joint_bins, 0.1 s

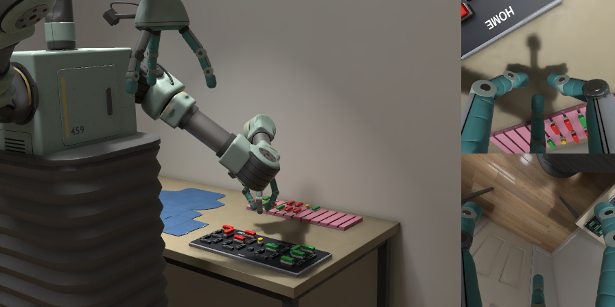R joints 119 23 -78 103 -106 133 129, 382 -64 507, 0 0 -100, 0 100 0, 142, tips 0 -82 147, 71 41 147, -71 41 147. L joints 50 15 101 112 -6 -132 -79, 163 573 68, -1 -1 -100, -100 2 1, 27, tips 0 22 146, 18 -11 146, -18 -11 146. Torso joints 457. Base. Camera 1074 -831 590, -57 79 -21, 81 58 -3

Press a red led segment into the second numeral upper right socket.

128 128 128 128 128 128 128 255 128 128 128 128 128 128 128 128 128 125 142 125 104 129 132 134 50 128 128 128 128 128 128 128 128 128 128 128 128 128
